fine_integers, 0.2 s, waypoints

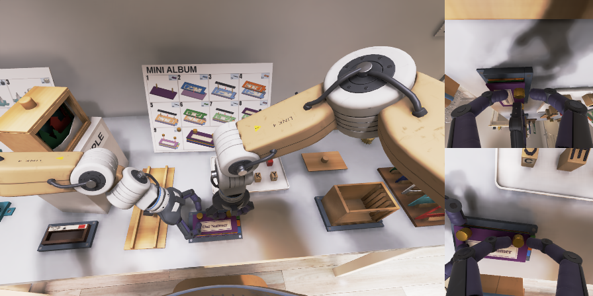R 314 -36 21, 0 0 -100, 12 -99 0, 22, tips 0 -20 130, 0 19 131. L 313 47 23, 1 -58 -82, 100 2 -1, 32, tips 0 25 130, 0 -24 131. Base. Camera 92 -3 602, 63 -3 -77, -5 -100 0
31388,-3628,2078,-31346,-1825,38,2242,0,-1971,12958,0,1932,13065,31286,4656,2276,18438,18931,-5917,3244,0,2462,12984,0,-2442,13051,0,0,0

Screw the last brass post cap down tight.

31390,-3632,2053,-29902,-9619,63,2239,0,-1908,12956,0,1870,13068,31194,4768,1665,18461,18929,-5823,3833,0,2468,13022,0,-2956,13526,-1,-3,0
